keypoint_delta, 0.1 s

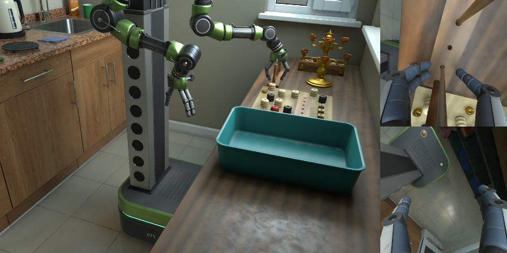R -32 573 1266, 4 100 -2, 68 -5 -73, 126, tips 0 -75 146, 12 74 147, -12 74 147. L 471 577 1700, 1 100 1, 99 -1 -13, 48, tips 0 33 146, 12 -32 147, -12 -32 147. Base. Camera 1376, 1 46 89, 100 -3 0

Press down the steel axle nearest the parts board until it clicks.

R501500501499500499499500499 L499510501493500499502498498t500500500i500500500m500500499 B500500500
